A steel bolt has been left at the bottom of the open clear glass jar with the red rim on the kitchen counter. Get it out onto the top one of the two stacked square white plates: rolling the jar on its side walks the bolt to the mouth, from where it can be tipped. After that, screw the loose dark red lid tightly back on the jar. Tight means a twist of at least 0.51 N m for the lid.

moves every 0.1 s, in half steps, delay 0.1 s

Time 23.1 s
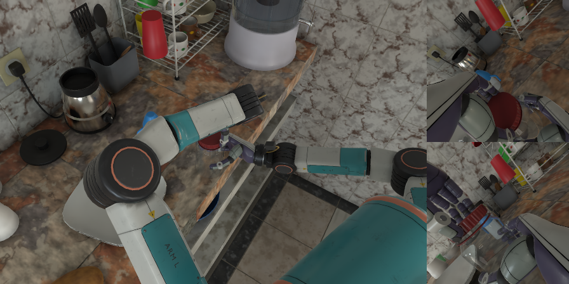C552 R503704399410516459458499591074t516506623i521597621m504592623r488594621l472590604e625669369 L504683400503600497563496423063t515491623i521414623m503414623r487423619l473420607e462617321

R502504501500484497500 L500506503501592498500e433532463
R500504500498484499500 L500506503501592498500
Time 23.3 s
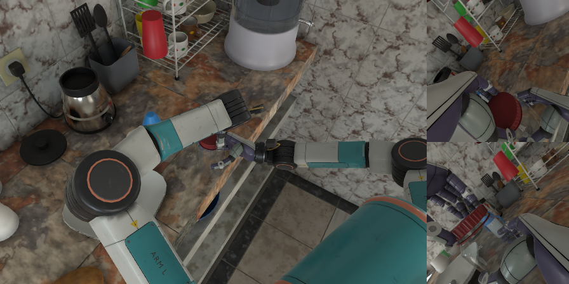C552 R503704399412516455454499589074t516506623i521597621m504592623r488594621l472590604e624666370 L504683400501600496542496409063t515491623i521414623m503414623r487423619l473420607e458619319

R498506499498484499500 L502506501501592498500
R497506500500484497500 L499504502501590498500
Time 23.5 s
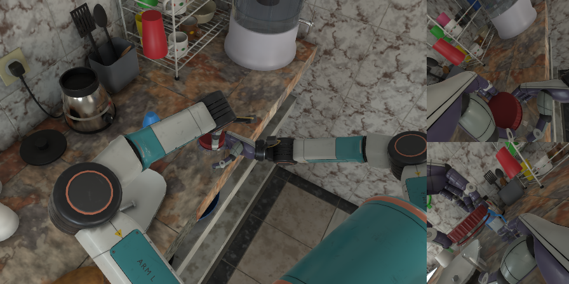C552 R503704400416516449448499585074t516506623i521597621m504592623r488594621l472590604e619660371 L504683401500600496500496400062t516492623i521414623m503415623r488423619l473420607e449626315

R496504499500484497500 L499504502501588498500
R497504498498484499500 L502504501501588498500e479570511
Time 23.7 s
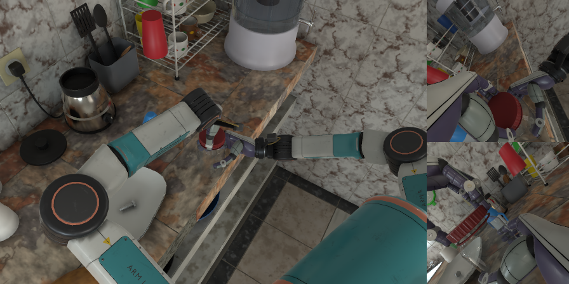C552 R503704400419516444443499582074t516506623i521597621m504592623r488594621l472590604e616658371 L504683401499600496467496406062t516491623i521414623m503415623r488424619l473420607e446632314

R497504498497484498500 L500504500501588498500t500455484r500503500
R497504498497484498500 L500504500501590498500
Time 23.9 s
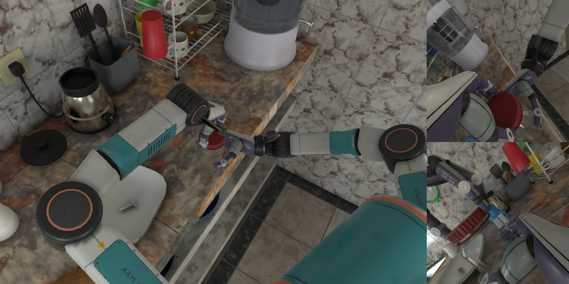C552 R503704400422516440439499579074t516506623i521597621m504592623r488594621l472591604e613657371 L504683401498600497439497421062t516491623i521414623m503415623r488424619l473420607e445639317

R498504496498484499500 L503504500501592498500
R498506496498484499500 L504504498501590498500e536532548
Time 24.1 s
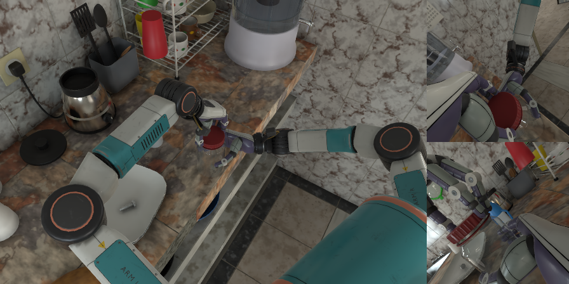C552 R503704400424516437436500577074t516506623i521597621m504592623r488594621l472591603e612657371 L504683401498600498421497439062t516491623i521414623m503415623r487423619l473420607e445642319

R498506496498486499500 L502504497501584498500m502519496r501502500
R498504496500486497500 L501504498500574500500
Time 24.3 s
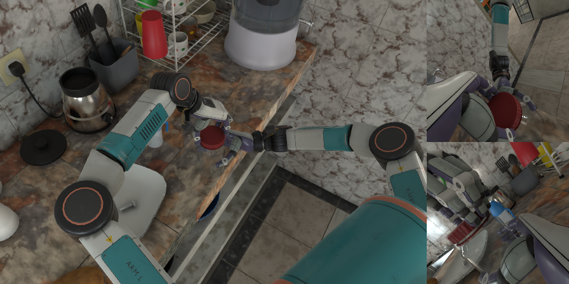C552 R503704400429516432431500572074t515506623i521597621m504592623r488594621l472591603e608656372 L504683401497600500403497475062t515491623i521414623m503415623r487423619l473420607e451646326

R498504496500488497500 L503504500498564499500
R498504496497490498500 L504504498498556499500
